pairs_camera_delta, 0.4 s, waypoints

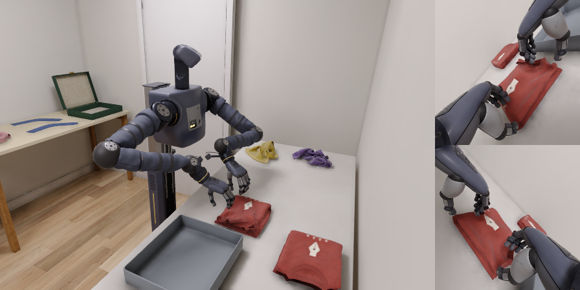R 17 245 1181, 11 93 35, 99 -7 -14, 46, tips 15 16 124, 21 77 125, 4 77 125, -12 77 122, -27 79 109. L 89 211 1319, 7 96 26, -64 -16 75, 46, tips 15 -16 124, 21 -77 125, 4 -77 125, -13 -78 121, -27 -79 109. Base. Camera 742, 2 -93 -36

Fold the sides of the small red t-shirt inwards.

R: position x=-1 y=+61 z=+26 rotation rx=+0.0 ry=+1.5 rz=-0.2 grip=+1 thumb thumb_x=+0 thumb_y=+0 thumb_z=+0 index index_x=+0 index_y=+0 index_z=+0 middle middle_x=+0 middle_y=+0 middle_z=+0 ring ring_x=+0 ring_y=+0 ring_z=+0 little little_x=+0 little_y=+0 little_z=+0 | L: position x=-2 y=+47 z=+17 rotation rx=-0.5 ry=-1.7 rz=-1.2 grip=+1 thumb thumb_x=+0 thumb_y=+1 thumb_z=+0 index index_x=+0 index_y=+0 index_z=+0 ring ring_x=+0 ring_y=+0 ring_z=+0 little little_x=+0 little_y=+0 little_z=+0 | base forward=+0 left=+0 turn_left=+0.0
